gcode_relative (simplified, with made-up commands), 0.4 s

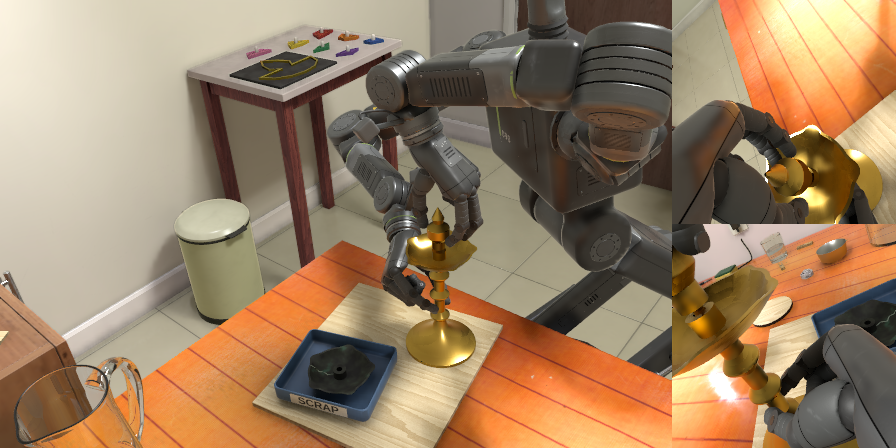R 358 247 92, -42 78 -47, 88 47 0, 3, tips 16 34 124, 16 60 125, 7 45 63, -10 43 56, -22 42 51. L 354 251 235, 11 -14 -98, 61 -77 18, 37, tips 14 -21 124, 24 -72 125, 6 -73 125, -10 -42 58, -22 -41 53. Base. Camera 635 1002 758, -14 -83 -53, -97 23 -10

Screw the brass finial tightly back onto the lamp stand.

T1 G91 G1 X0.0 Y0.0 Z0.0 A0.0 B0.0 C0.0 S0.0
T2 G91 G1 X-1.3 Y-0.7 Z0.0 A-6.1 B-5.5 C41.7 S37.6
T2 M100 (index) -0.9 -1.7 0.1
T2 M100 (ring) 0.1 0.3 4.4
T2 M100 (little) 0.0 0.4 3.8
